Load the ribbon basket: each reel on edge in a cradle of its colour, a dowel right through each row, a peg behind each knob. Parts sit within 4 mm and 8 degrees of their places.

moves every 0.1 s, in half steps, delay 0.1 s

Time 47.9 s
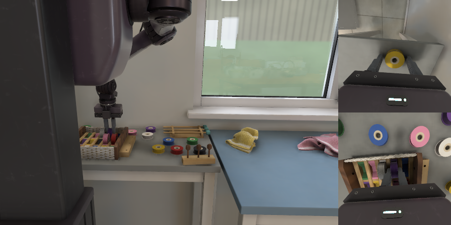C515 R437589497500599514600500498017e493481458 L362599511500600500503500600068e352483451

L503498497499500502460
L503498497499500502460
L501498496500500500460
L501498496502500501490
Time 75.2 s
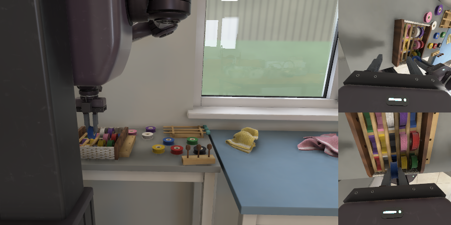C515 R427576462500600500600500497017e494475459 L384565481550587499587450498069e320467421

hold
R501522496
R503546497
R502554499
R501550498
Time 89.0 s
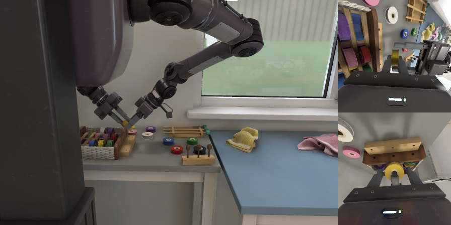C515 R460574479430572502497500400067e556488429 L458573479570571498571430498018e351485450

R584488490500500477500e524460480 L455498496501500527500
R597506488500500471500 L451498499500500529500
R597518486500500471500 L449500498500500529500
R598526484500500471500 L448500500500500529500
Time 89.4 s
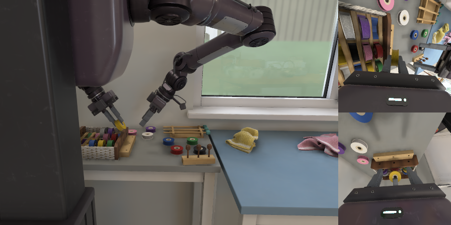C515 R477571477442581502497500400067e562481424 L449573479556583499583444497018e350479451

R598528484498500468500 L448498500500500529500e519464514
R597526486498500468500 L446498499500500529500
R598526484500498469500 L447498498500500529500
R598526484500500469500 L447500498500500531500
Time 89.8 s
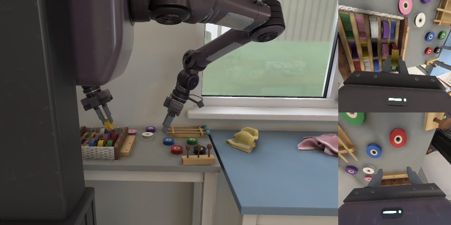C515 R499577474462592501497500400067e565478419 L438573480536593499593464497018e353471452

R597526486498500468500 L446500499500500531500
R597532486498500468500e499496502 L446500499500500529500
R593536487500500469500e499498502 L446502499500498529500
R574536488501500473500e495502509 L455508498501500525500
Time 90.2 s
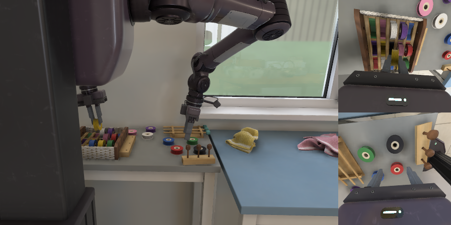C515 R521583471484599500497500400067e566477416 L426573480514599500599486497018e357466454

R544534492500500479500e492510514 L471512498501500517500
R518524497499500487500e488512520 L486512498
R503510497 L494506498499500502500
hold
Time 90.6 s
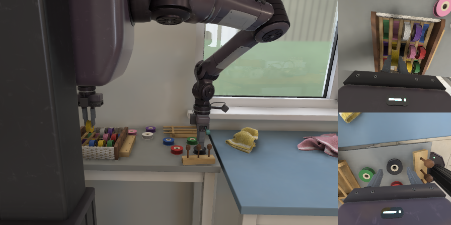C515 R533591469500600500497500400067e565478418 L419575480500600500600500498018e361466456

R499498498
hold
hold
hold
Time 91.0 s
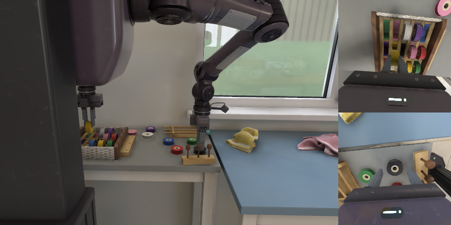C515 R533591469500600500497500400067e565478418 L419575480500600500600500498018e361466456

R494498498
hold
hold
hold
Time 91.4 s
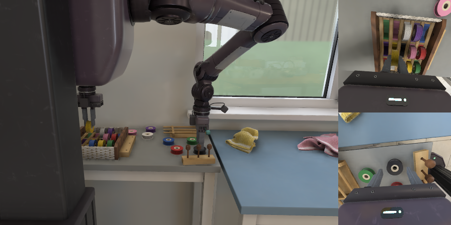C515 R533591469500600500497500400067e565478418 L419576480500600500600500498018e361466456

R499508498 L497522497
R499518498 L497546497
R499524498 L499556498
R498526499 L498550499
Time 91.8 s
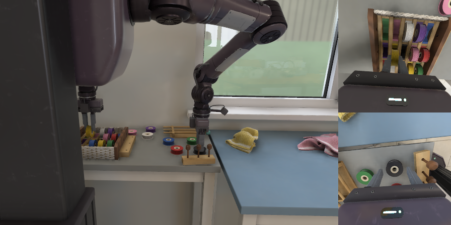C515 R533594469500600500497500400067e565479419 L419582480500600500600500498018e363469457

R499522498 L499536498
R499514498 L499518498
L499506498
hold
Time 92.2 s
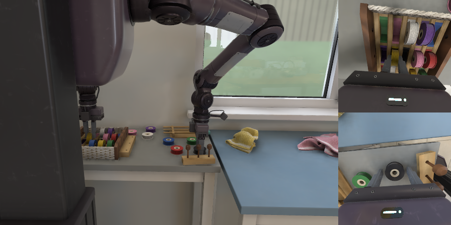C515 R532599469500600500497500400067e564481420 L419589480500600500600500498018e365474457

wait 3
R499498498500500500460 L499500498500500500510
R499498498500500500460 L499500498500500500507
R501498498500500500460
R500498500500500500460
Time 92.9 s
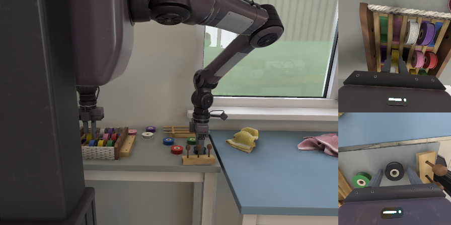C515 R532599469500600500497500400065e564481420 L419589480500600500600500498018e365474457

R498498499500500500460
R497498497502500501490
R490484497501500502490 L498484499
R479462500500500506490 L499456498
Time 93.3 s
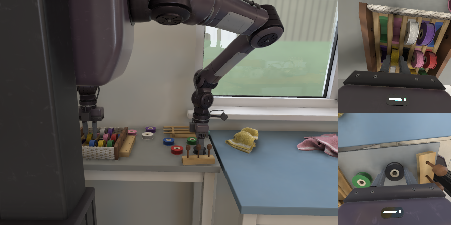C515 R533599469499600500497500400050e564481420 L419589480500600500600500498025e365474457

R453450504501500513500 L509446498500500492500e483466495
R424456506500500523500 L523456498500500479500
R406464509500500529500 L534468497500500471500
R399472511500500529500e491500516 L542474497500500469500
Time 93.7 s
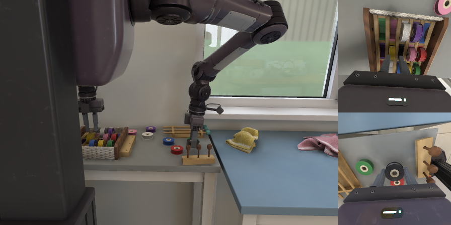C515 R523590470489599501497500400050e565479418 L422580480507600500600493498025e360469456

R397476511500500529500 L546476498499500466500
R399476511500500531500 L547478496499500466500
R398476509502500532500 L549478497500500469500
R398474509502500532500 L547478496500500469500
